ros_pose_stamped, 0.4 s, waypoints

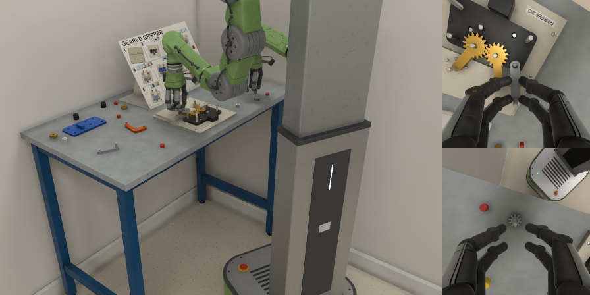R 478 -90 55, 0 0 -100, -68 73 0, 31, tips 19 -23 147, 18 23 147, -18 23 147, -18 -23 146. L 418 282 60, 0 0 -100, -74 67 0, 9, tips 19 11 146, 18 -15 145, -18 -13 145, -18 12 145. Base. Camera -1126 855 776, 79 -39 -48, -45 -90 -1
right_pose: {position: {x: 0.4778, y: -0.0902, z: 0.0548}, orientation: {x: -0.368, y: 0.930, z: 0.000, w: 0.000}}
right_gripper: {position: 0.0308}
right_thumb: {thumb_x: 0.0185, thumb_y: -0.0235, thumb_z: 0.1465}
right_index: {index_x: 0.0184, index_y: 0.0233, index_z: 0.1469}
right_middle: {middle_x: -0.0184, middle_y: 0.0231, middle_z: 0.1466}
right_ring: {ring_x: -0.0184, ring_y: -0.0235, ring_z: 0.1465}
left_pose: {position: {x: 0.4178, y: 0.2823, z: 0.0600}, orientation: {x: 0.408, y: -0.913, z: 0.000, w: 0.001}}
left_gripper: {position: 0.0093}
left_thumb: {thumb_x: 0.0189, thumb_y: 0.0105, thumb_z: 0.1456}
left_index: {index_x: 0.0184, index_y: -0.0148, index_z: 0.1455}
left_middle: {middle_x: -0.0184, middle_y: -0.0130, middle_z: 0.1454}
left_ring: {ring_x: -0.0184, ring_y: 0.0120, ring_z: 0.1451}
base: {forward: 0.0000, left: 0.0000, turn_left: 0.000}

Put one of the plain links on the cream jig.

right_pose: {position: {x: 0.4778, y: -0.0901, z: 0.0548}, orientation: {x: -0.368, y: 0.930, z: 0.000, w: 0.000}}
right_gripper: {position: 0.0313}
right_thumb: {thumb_x: 0.0185, thumb_y: -0.0237, thumb_z: 0.1466}
right_index: {index_x: 0.0184, index_y: 0.0237, index_z: 0.1470}
right_middle: {middle_x: -0.0184, middle_y: 0.0235, middle_z: 0.1467}
right_ring: {ring_x: -0.0184, ring_y: -0.0234, ring_z: 0.1468}
left_pose: {position: {x: 0.4195, y: 0.2839, z: 0.0543}, orientation: {x: 0.404, y: -0.915, z: 0.005, w: 0.004}}
left_gripper: {position: 0.0000}
left_thumb: {thumb_x: 0.0187, thumb_y: -0.0153, thumb_z: 0.1307}
left_index: {index_x: 0.0184, index_y: 0.0218, index_z: 0.1236}
left_middle: {middle_x: -0.0184, middle_y: 0.0229, middle_z: 0.1235}
left_ring: {ring_x: -0.0184, ring_y: -0.0220, ring_z: 0.1242}
base: {forward: -0.0001, left: 0.0001, turn_left: 0.000}
